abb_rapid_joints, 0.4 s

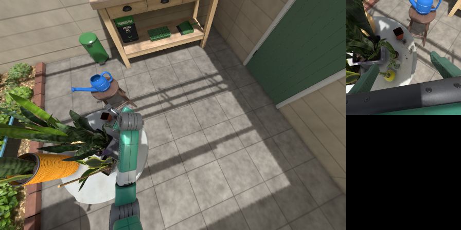R joints 96 -28 -104 107 8 -90 113, 456 308 910, 31 59 -74, 93 -34 12, 110. Torso joints 297. Camera 256 3 1505, 36 2 -93, 5 -100 0
MoveAbsJ [95.5,-27.7,-103.5,107.5,7.9,-90.1,112.9], vmax, fine, tool0;
g_MoveTo 110.0;
Set_torso [297.3];

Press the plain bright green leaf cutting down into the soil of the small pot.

MoveAbsJ [97.5,-28.4,-104.0,107.1,7.8,-91.0,111.8], vmax, fine, tool0;
